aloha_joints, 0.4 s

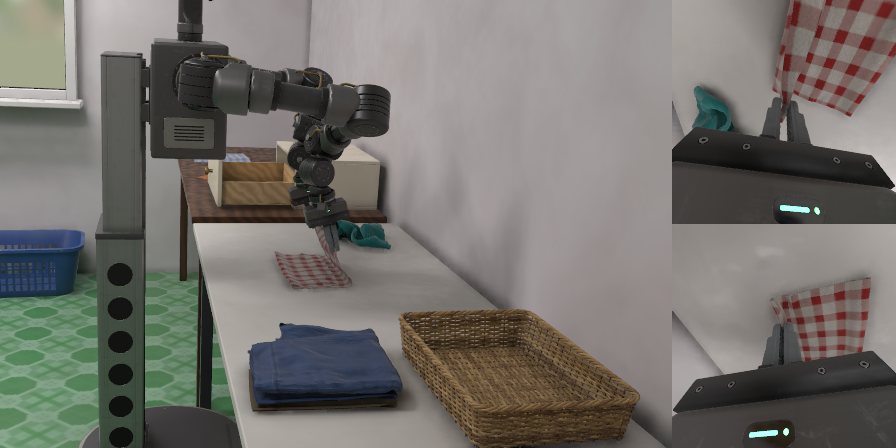R joints 86 8 -120 117 -69 -32 108, 430 -100 108, 28 0 -96, -96 0 -28, 3. L joints 86 16 -120 121 -68 -35 -77, 430 148 108, 28 0 -96, -96 0 -28, 10. Torso joints 803. Base. Camera -26 -2016 666, 22 94 -24, 97 -22 6
[1.500, 0.288, -2.099, 2.108, -1.188, -0.606, -1.346, 0.09, 1.505, 0.146, -2.089, 2.038, -1.207, -0.557, 1.882, 0.02, 0.803, 0.000, 0.000, 0.000]

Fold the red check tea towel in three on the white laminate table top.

[1.428, 0.241, -2.156, 2.146, -1.224, -0.752, -1.231, 0.07, 1.436, 0.092, -2.148, 2.074, -1.248, -0.693, 2.006, 0.03, 0.803, 0.000, 0.000, 0.000]
